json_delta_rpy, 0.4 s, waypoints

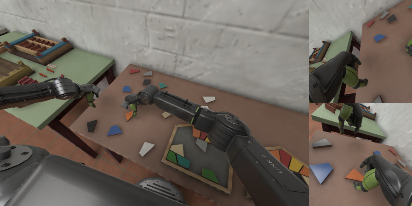R 420 268 39, -20 14 -97, 56 83 0, 34, tips 15 13 124, 15 80 125, 6 44 75, -10 40 66, -21 40 59. L 402 456 81, 0 0 -100, -94 -34 0, 34, tips 15 -13 125, 15 -80 125, 6 -43 74, -10 -40 66, -21 -39 60. Base. Camera 94 27 605, 59 19 -79, 31 -95 0

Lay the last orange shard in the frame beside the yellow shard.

{"right": {"position": {"x": -0.3, "y": 0.7, "z": -17.3}, "grip": 0.27, "thumb": {"thumb_x": 0.0, "thumb_y": 5.0, "thumb_z": 0.0}, "index": {"index_x": 0.0, "index_y": -5.0, "index_z": 0.0}, "middle": {"middle_x": 0.0, "middle_y": 0.0, "middle_z": 0.3}, "ring": {"ring_x": -0.1, "ring_y": 0.0, "ring_z": 0.1}, "little": {"little_x": 0.3, "little_y": 0.0, "little_z": 0.0}}, "left": {"position": {"x": -0.1, "y": 0.3, "z": -0.2}, "grip": 0.36, "thumb": {"thumb_x": -0.1, "thumb_y": -0.1, "thumb_z": 0.0}, "index": {"index_x": 0.0, "index_y": -0.2, "index_z": 0.0}, "middle": {"middle_x": 0.0, "middle_y": -0.1, "middle_z": -0.4}, "ring": {"ring_x": -0.1, "ring_y": -0.1, "ring_z": -0.3}, "little": {"little_x": 0.2, "little_y": 0.0, "little_z": 0.0}}, "base": {"forward": 0.1, "left": -0.1, "turn_left": 0.0}}
